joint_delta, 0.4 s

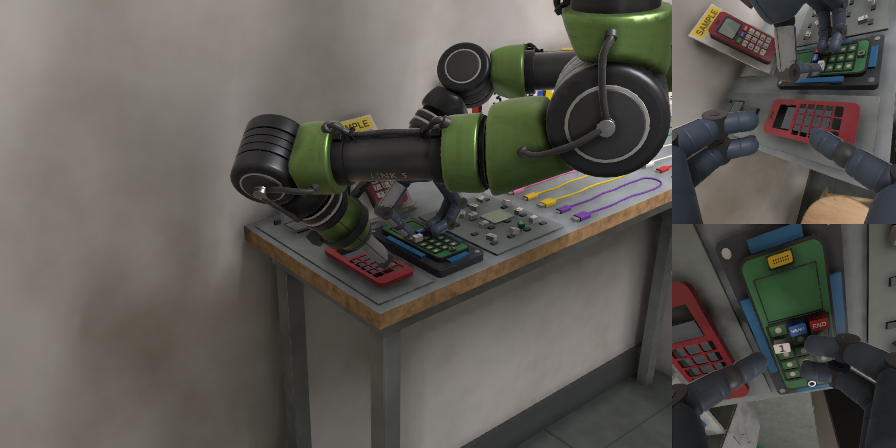R joints -36 4 80 36 -57 126, 405 95 27, -6 5 -100, -20 -98 -4, 27, tips 0 -22 130, 12 25 131, -12 20 130. L joints 33 -11 94 32 -110 -45, 397 222 83, 55 -66 -52, -80 -24 -54, 40, tips 0 29 130, 12 -28 131, -12 -28 131. Torso joints 775. Base. Camera -349 811 534, 72 -54 -42, -61 -79 -3

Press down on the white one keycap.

R505474557454477515513t500493499i500504499m500508500 Lt500500500i500500500m500500500 B500500500
